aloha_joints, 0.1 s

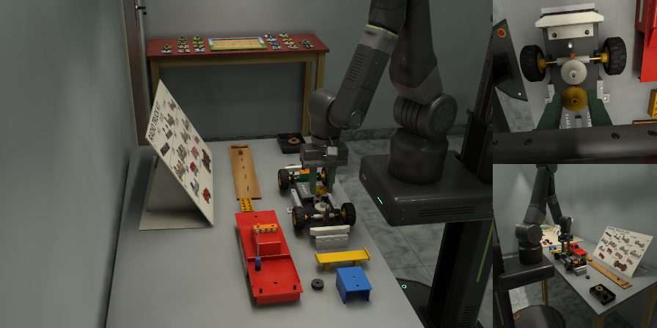R joints -25 30 126 0 24 115, 335 59 102, 0 0 -100, 100 0 0, 33. Torso joints 446. Base. Camera 673 1165 776, -11 -88 -47, -99 13 0
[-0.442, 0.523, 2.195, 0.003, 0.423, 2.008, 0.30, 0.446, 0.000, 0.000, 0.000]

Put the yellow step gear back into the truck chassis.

[-0.442, 0.542, 2.197, 0.003, 0.403, 2.008, 0.25, 0.446, 0.000, 0.000, 0.000]
